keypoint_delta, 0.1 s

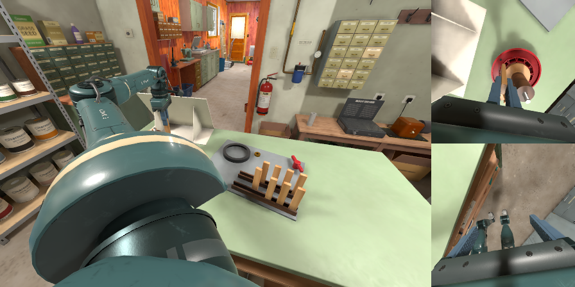R 390 310 -80, 0 100 0, 46 0 -89, 110. L -233 343 658, 1 100 0, -9 0 -100, 11. Base. Head 63 35. Camera 1389, 0 58 81, 100 0 0

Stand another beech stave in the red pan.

R500500500 L476510501499500510497500490 B500500500
